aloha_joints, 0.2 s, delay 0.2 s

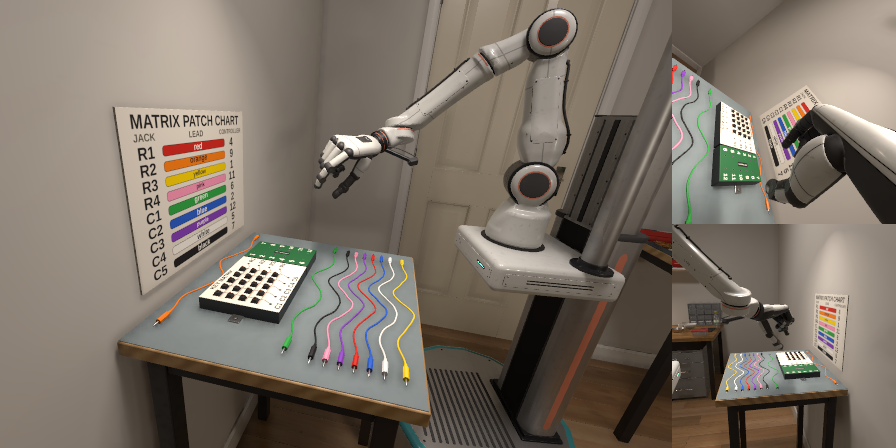R joints 19 3 131 -69 -55 45, 616 13 211, 53 10 -84, 55 72 43, 42, tips 21 23 177, 21 110 178, 9 62 105, -14 57 94, -30 56 84. Torso joints 516. Base. Camera 587 861 413, 0 -94 -34, -100 -3 9
[0.330, 0.048, 2.286, -1.199, -0.962, 0.792, 0.31, 0.021, 0.023, 0.177, 0.021, 0.110, 0.178, 0.009, 0.062, 0.105, -0.014, 0.057, 0.094, -0.030, 0.056, 0.084, 0.516, 0.000, 0.000, 0.000]

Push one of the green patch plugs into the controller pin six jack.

[0.419, 0.339, 1.979, -1.429, -1.394, 1.020, 0.34, 0.021, 0.020, 0.177, 0.021, 0.113, 0.178, 0.009, 0.062, 0.106, -0.015, 0.057, 0.094, -0.030, 0.056, 0.084, 0.516, 0.000, 0.000, 0.000]
